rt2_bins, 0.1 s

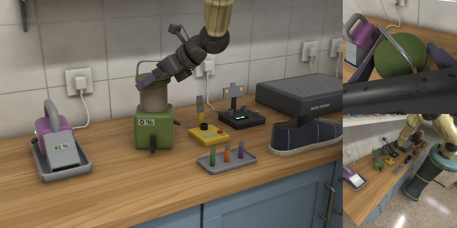R 398 -542 194, 45 -68 -58, -84 -55 0, 110. Camera 782 347 460, -42 -84 -36, -89 45 -1

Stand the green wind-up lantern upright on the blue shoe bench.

0 128 128 128 128 128 128 93
